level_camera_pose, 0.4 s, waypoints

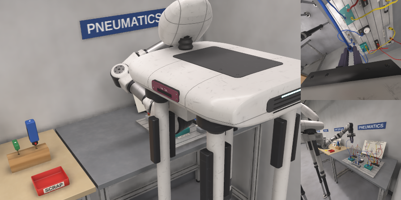R 166 550 1589, 16 99 4, -24 0 97, 14. Base. Camera 892, -2 39 92, 100 6 0
R541637647516599504476500597014 B500500500

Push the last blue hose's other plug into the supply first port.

R552656647475597509529499596000
